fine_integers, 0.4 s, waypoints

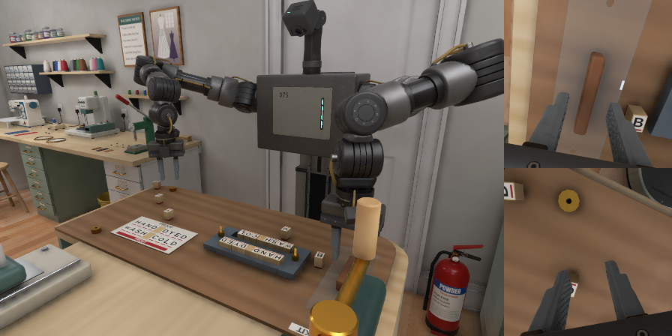R 427 -343 91, 0 0 -100, -62 78 0, 36. L 545 304 67, 0 0 -100, 2 -100 0, 40. Base. Camera 1103 445 433, -79 -53 -30, -55 84 -2
42678,-34348,9106,-10328,29656,59,3636,54534,30381,6698,31378,363,9,4037,0,0,0

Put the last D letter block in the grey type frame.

39666,-44357,7150,-6554,30755,-6,3636,54532,30420,6678,31382,365,15,4037,-6,1,-3
